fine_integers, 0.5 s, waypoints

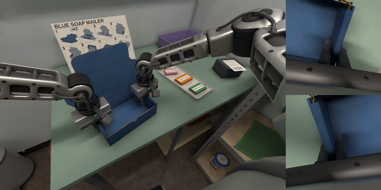R 465 -164 20, 1 0 -100, -32 95 0, 9. L 389 47 35, 1 -1 -100, -33 94 -1, 12. Base. Head -20 46. Camera 113 -27 451, 66 -24 -71, -34 -94 0
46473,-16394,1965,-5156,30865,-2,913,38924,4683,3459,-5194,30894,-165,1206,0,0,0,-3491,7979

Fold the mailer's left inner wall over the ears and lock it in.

46319,-16468,890,-5184,30976,33,653,38957,4685,1014,-5185,30959,-29,665,0,-6,-3,-3476,7974
